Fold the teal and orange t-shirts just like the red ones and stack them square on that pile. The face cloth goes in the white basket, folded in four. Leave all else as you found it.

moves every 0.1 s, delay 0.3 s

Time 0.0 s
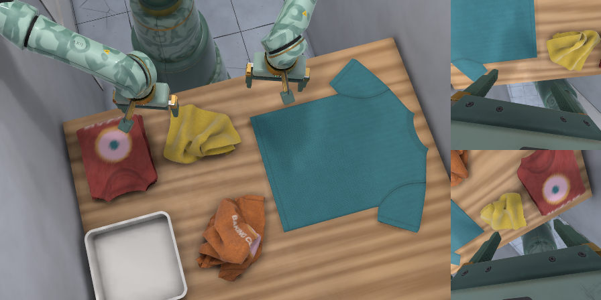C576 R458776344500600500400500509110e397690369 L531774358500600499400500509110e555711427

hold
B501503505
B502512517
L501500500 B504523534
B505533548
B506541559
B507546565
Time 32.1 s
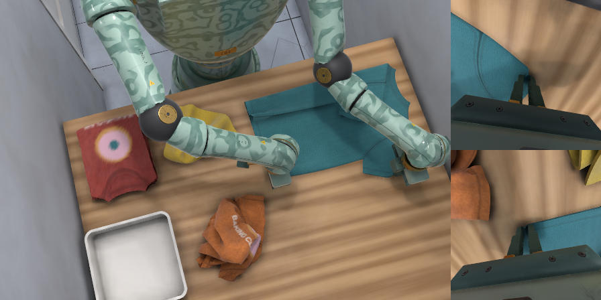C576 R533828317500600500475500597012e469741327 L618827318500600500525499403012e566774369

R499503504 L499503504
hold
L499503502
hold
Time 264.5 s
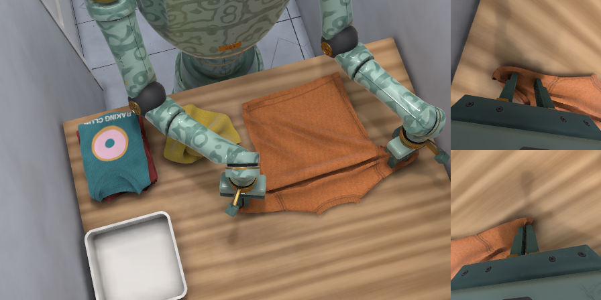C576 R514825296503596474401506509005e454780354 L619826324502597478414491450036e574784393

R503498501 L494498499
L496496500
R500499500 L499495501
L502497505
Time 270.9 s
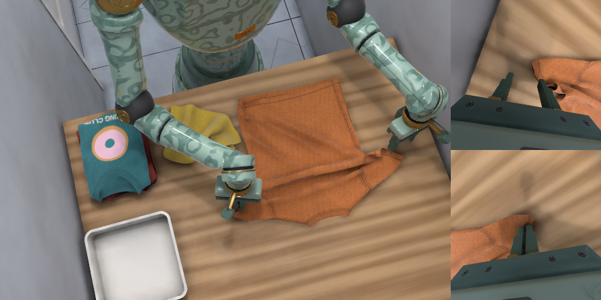C576 R511824294503596474401505509004e448774347 L620820335505597477412493453051e576769406

L459498513504504500500
L457499515503504500510e476512516
L455500516503504501500e486513524
L454500517504504501510e492513526
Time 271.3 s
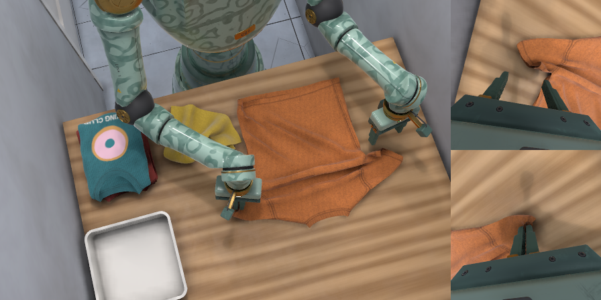C576 R511824294503596474401505509004e448774347 L609815338507597478409497458070e564774409

L454500517504504501500e494511525
L454500517504505501509e496509524
L454500516503505501500e496507522
L454501516504504501504e494505518
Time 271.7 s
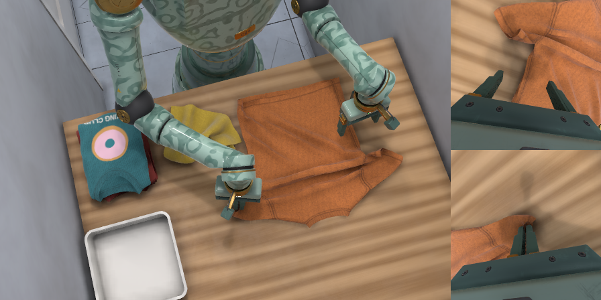C576 R511824294503596474401505509004e448775347 L588814346506598482407500463090e556779418

L452505516506504502500e494504513
L451508515508504503504e495502508
L455514515509504504500e495501504
L462519514509504504500e499501503
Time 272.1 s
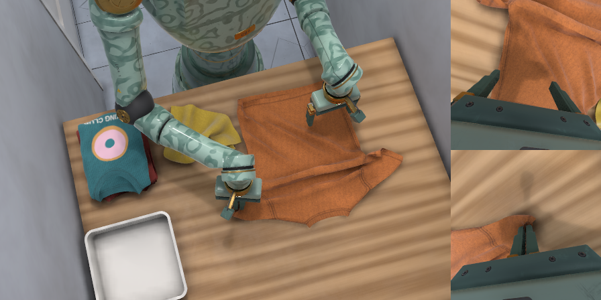C576 R511824294503596474401505509004e448775347 L570814353505599487405501469103e554782428

L476522510507502503500e505501503
L489520506
L497512502
hold
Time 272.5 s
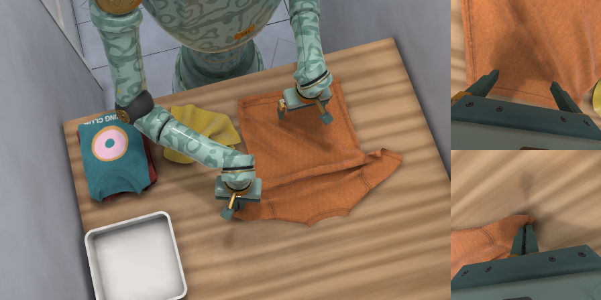C576 R511824294503596474401505509004e448775347 L554820358501600497404501474107e553783430

hold
hold
L500500501
hold
L500501501
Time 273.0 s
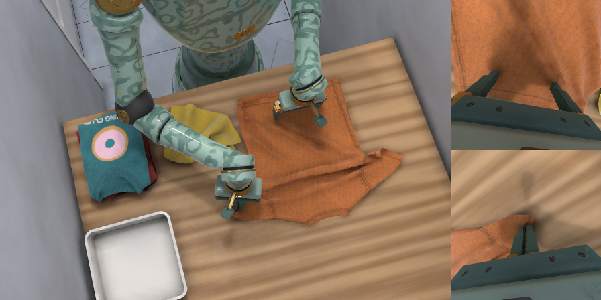C576 R511824294503596474401505509004e448775347 L551825360500600500403500474107e555783431

L500501500
L500501500
L500501500
hold
L500501500
L499502502
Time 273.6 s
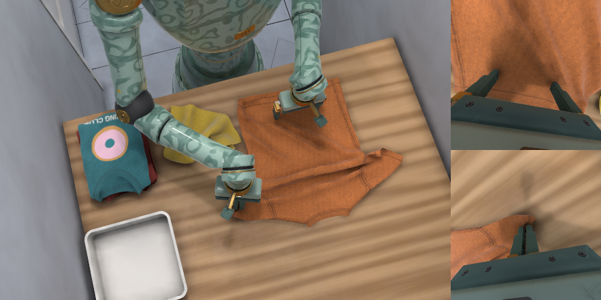C576 R511824294503596474401505509004e448775347 L551826360500600500403500474107e555783431

L498502506
L497501509
L497501510
L498501509
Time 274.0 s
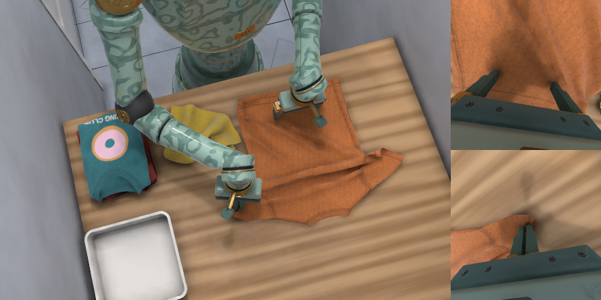C576 R511824294503596474401505509004e448775347 L551826360500600500403500474107e556783431

L498501510
L497501510
L497501510
L497501509
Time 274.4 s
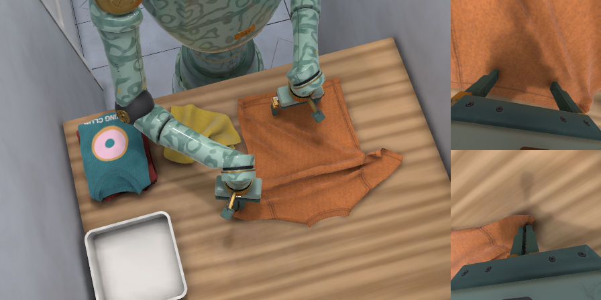C576 R511824294503596474401505509004e448775347 L550827363500600500403500474107e555784435

L498501509
L498501508
hold
hold
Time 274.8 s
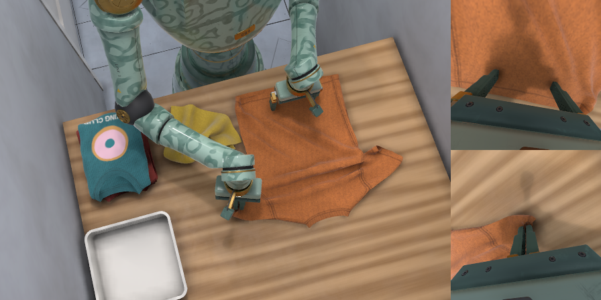C576 R511824294503596474401505509004e448775347 L549827367500600500403500474107e555785439

hold
hold
hold
L498492500500501500490
L494484499500501500490
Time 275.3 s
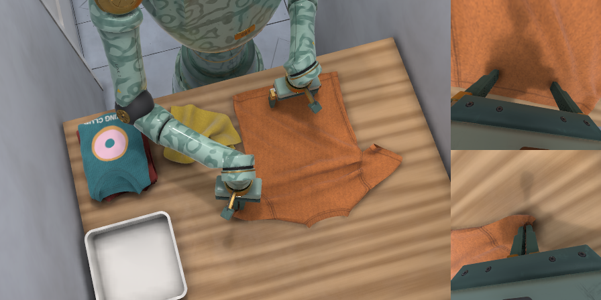C576 R511824294503596474401505509004e448775347 L549827369500600500403500474107e554785441

L487481497500500499490e487499493
L483483496e494499491
L487489497e513499492
L495496499500500500482e532498493
